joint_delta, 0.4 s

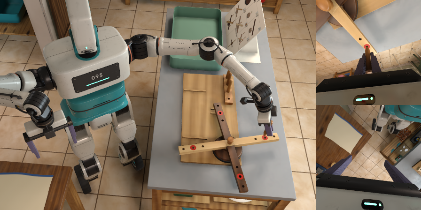R joints -25 132 52 110 131 -93 48, 364 -249 1164, 0 0 -100, 0 100 0, 128. L joints 104 57 -112 51 -92 69 -139, 594 622 983, 27 28 -92, -71 70 0, 17. Torso joints 377. Base. Camera 1088 -214 2225, -54 29 -79, 46 89 1

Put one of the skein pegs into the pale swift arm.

R499500500499500500499500 L483476507457511491476483 B500500500
